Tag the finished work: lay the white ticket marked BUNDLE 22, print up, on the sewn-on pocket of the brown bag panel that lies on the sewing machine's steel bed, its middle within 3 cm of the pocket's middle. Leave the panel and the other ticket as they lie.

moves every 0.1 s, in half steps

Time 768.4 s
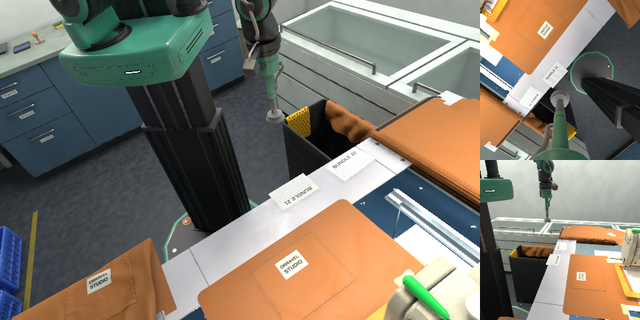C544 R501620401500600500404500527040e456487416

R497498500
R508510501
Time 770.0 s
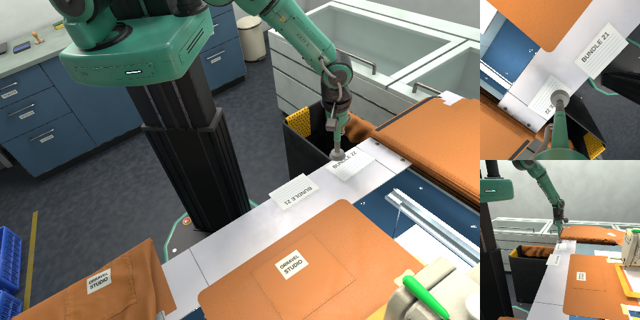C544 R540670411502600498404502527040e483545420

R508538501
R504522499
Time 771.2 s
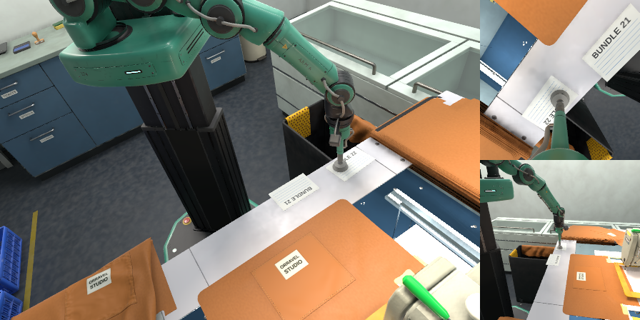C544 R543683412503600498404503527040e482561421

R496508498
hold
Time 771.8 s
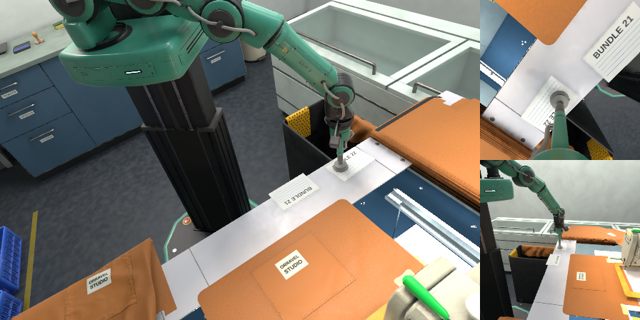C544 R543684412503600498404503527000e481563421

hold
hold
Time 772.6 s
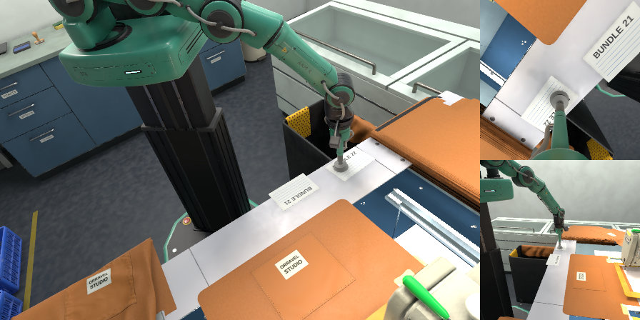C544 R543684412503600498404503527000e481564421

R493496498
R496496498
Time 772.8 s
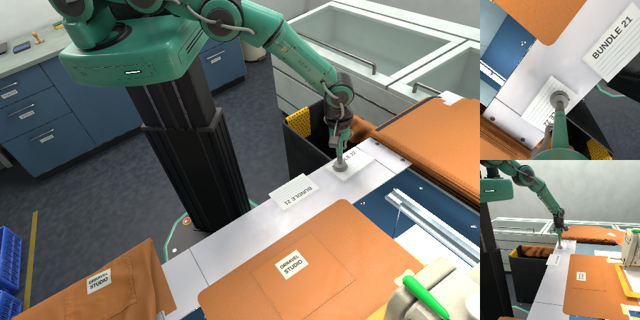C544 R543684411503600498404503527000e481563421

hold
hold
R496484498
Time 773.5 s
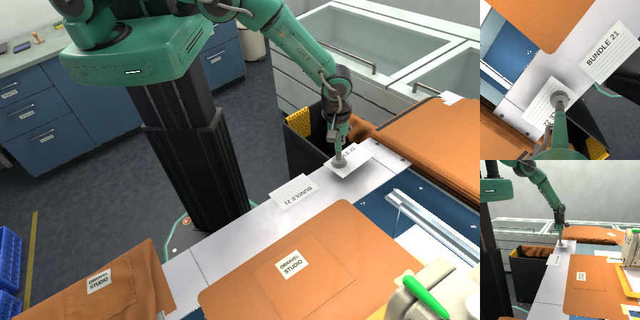C544 R540675407504600498404504527000e482550418

R450462423
R443472413
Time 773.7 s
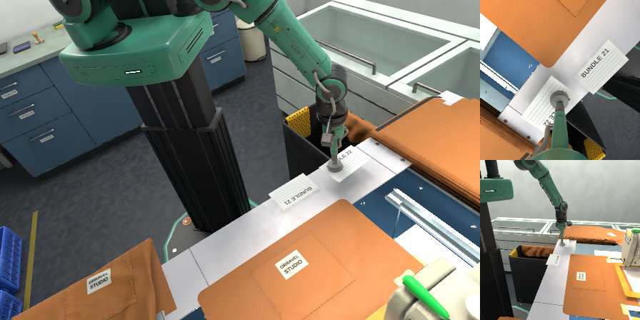C544 R535671399503600498404504527000e481543412

R442482411
R443488410
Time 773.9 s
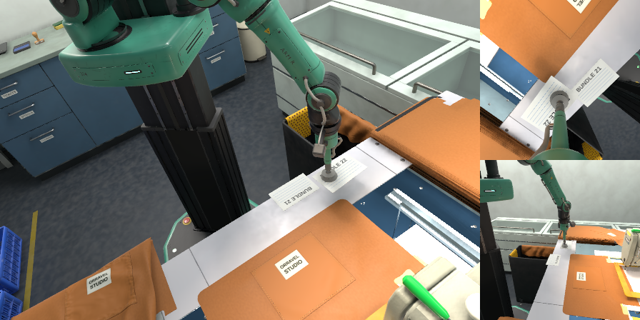C544 R530669391503600499404504527000e479539406

R443490410
R443492410
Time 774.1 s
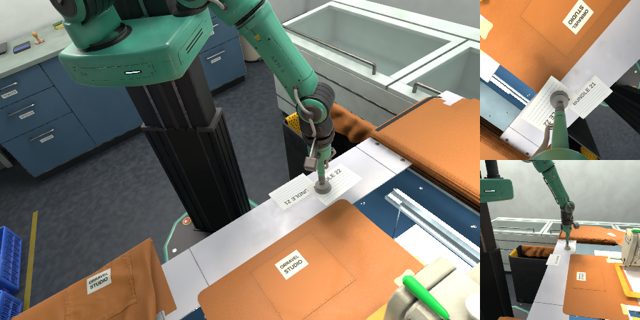C544 R524668381503600499404503527000e476537400

R443494410
R445496409
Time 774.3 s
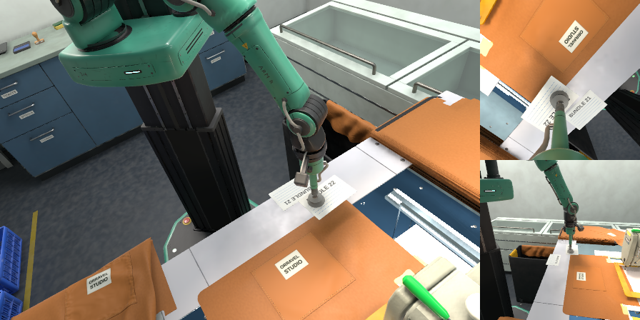C544 R517668369503600499404503527000e472536394

R444500412
R443502410
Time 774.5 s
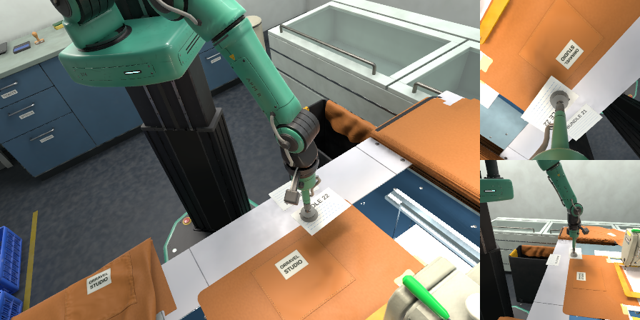C544 R511668359503600499404503527000e468537388

R443506410
R444512412
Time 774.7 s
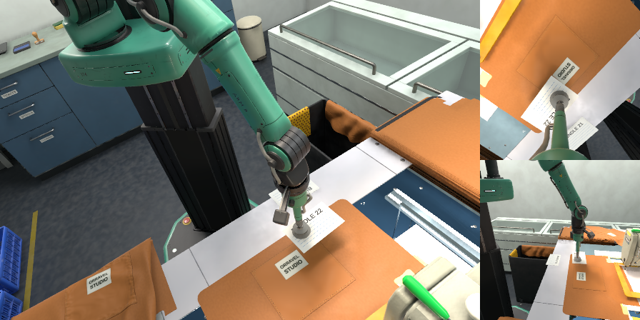C544 R505668349503600499404503527000e464539382

R445518416
R454528427
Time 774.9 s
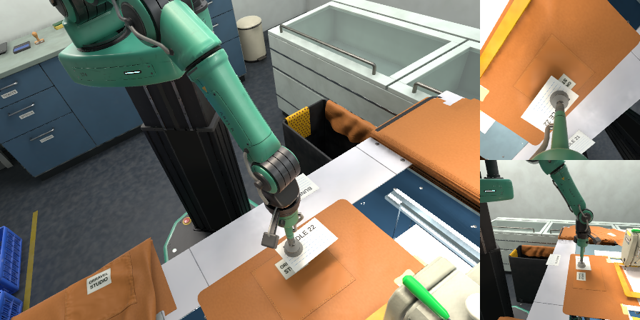C544 R499670339503600499404503527000e460542377

R464538445
R477540465
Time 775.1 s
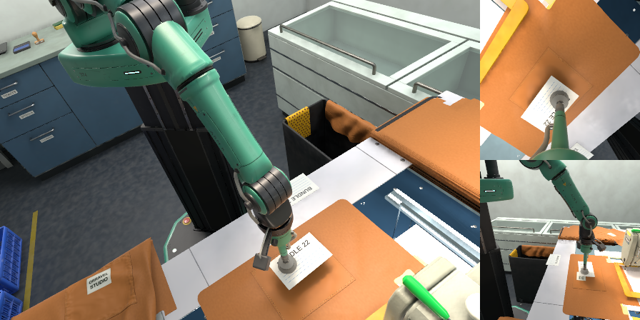C544 R495675332503600499404503527000e457549374

R488536484
R494528495499500498500
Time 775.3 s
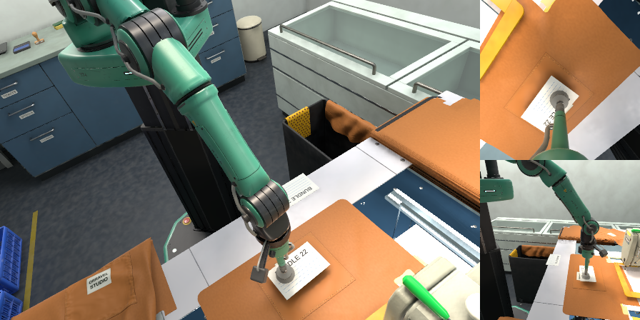C544 R493679330503600499404503527000e455554374

R497520500499500498500
hold
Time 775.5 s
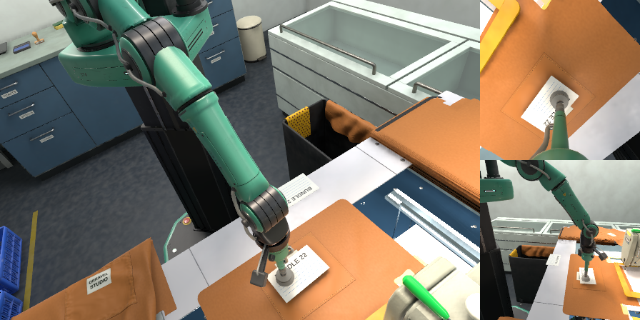C544 R493681330503600499404503527000e455556374

hold
hold
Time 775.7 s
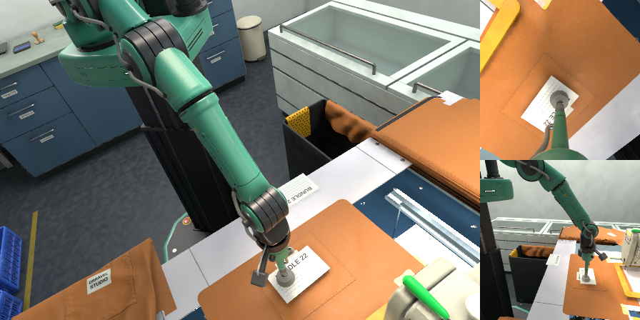C544 R493682330503600498404503527000e455557374

R497500502
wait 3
R500500503
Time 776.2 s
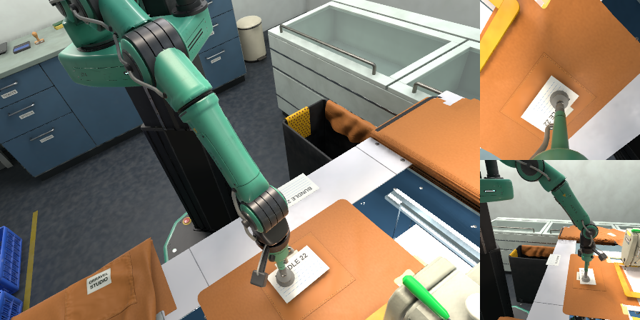C544 R493682330503600498404503527000e455557374

hold
R498498501
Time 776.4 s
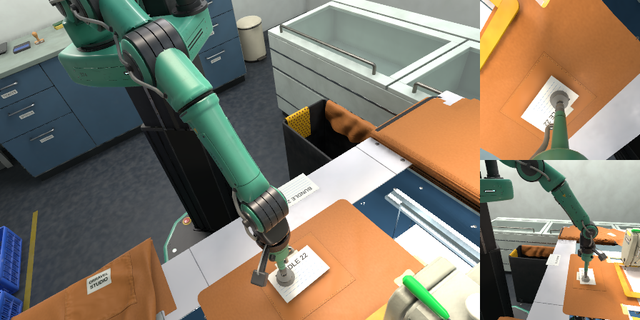C544 R493682330503600498404503527000e455557374

hold
hold
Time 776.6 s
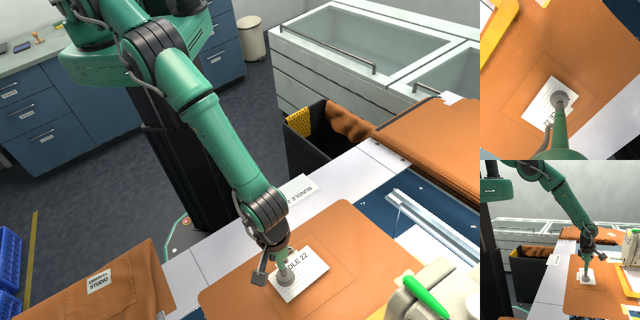C544 R493682330503600498404503527000e455557374

R498498501500500500530
hold
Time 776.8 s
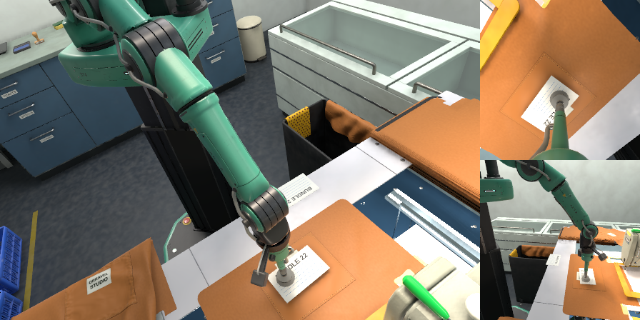C544 R493682330503600498404503527000e455557374

hold
hold
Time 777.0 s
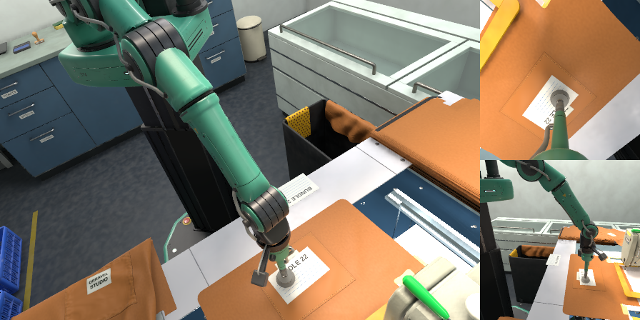C544 R493682330503600498404503527040e455557374

hold
R497496502
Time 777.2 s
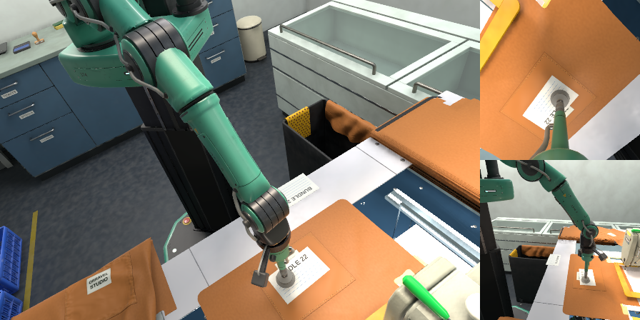C544 R493682330503600498404503527040e455557374

R497482502
R495464504
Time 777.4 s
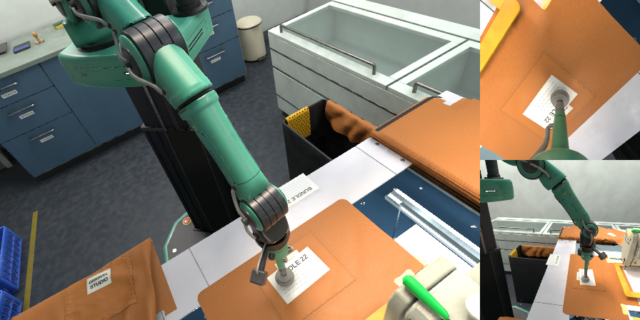C544 R493681330503600498404503527040e455555374

R494440509
R489420518
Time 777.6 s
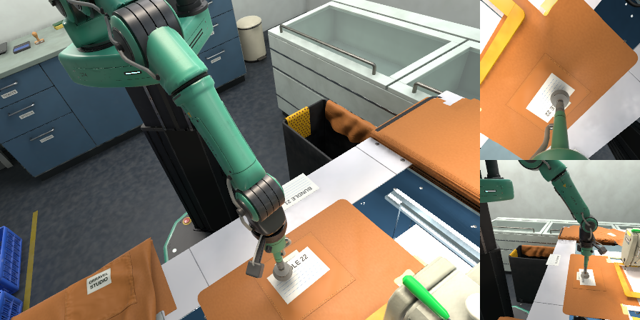C544 R492672331503600498404504527040e455547373

R485410524
R478418531
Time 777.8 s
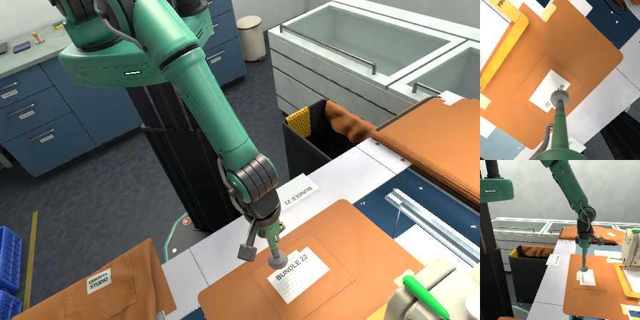C544 R490663334504600498404504527040e455536374

R477434532
R482454526
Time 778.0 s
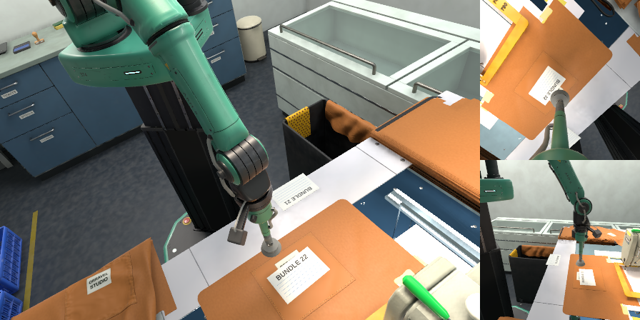C544 R488656338504600498404504527040e454526376

R489476516
R495490506
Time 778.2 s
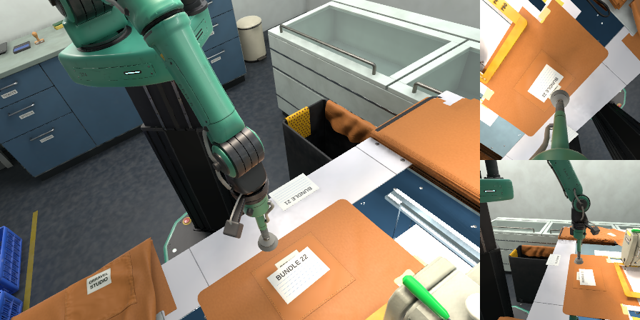C544 R487654339503600498404504527040e454523376

hold
hold
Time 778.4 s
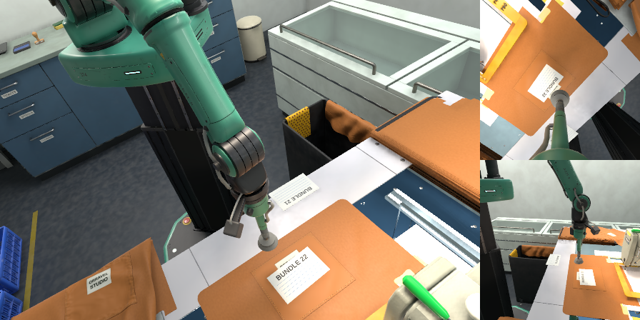C544 R487654339503600498404504527040e453523377

hold
hold
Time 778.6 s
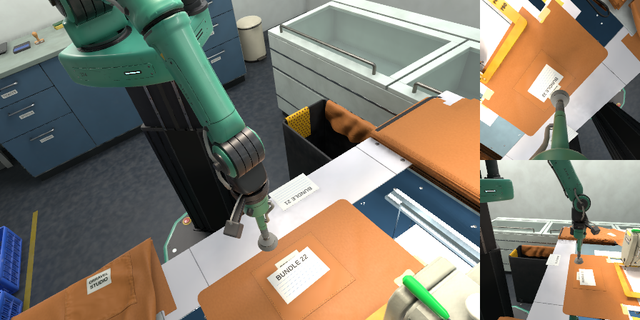C544 R487654339503600498404503527040e453523376

hold
hold
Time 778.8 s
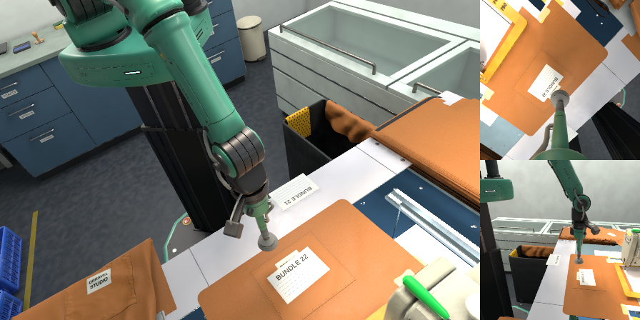C544 R487654339503600498404503527040e453523376

hold
hold
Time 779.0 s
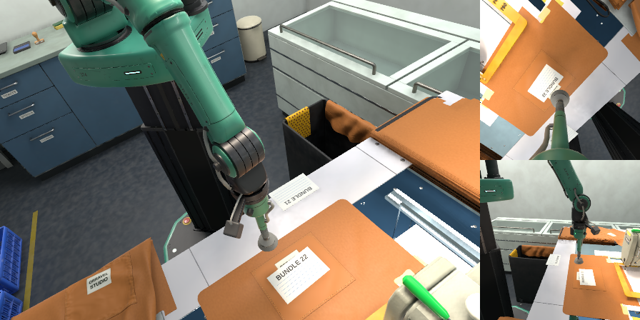C544 R487654339503600498404503527040e453523376

hold
hold
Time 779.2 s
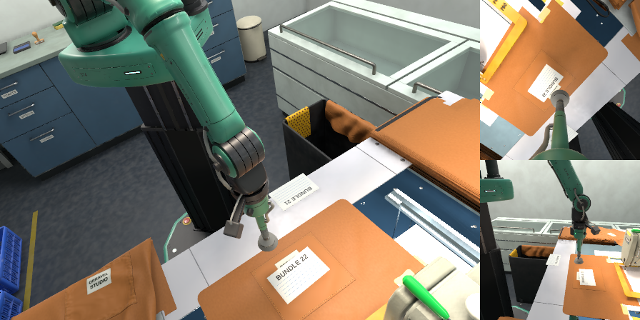C544 R487654339503600498404503527040e453523376

done
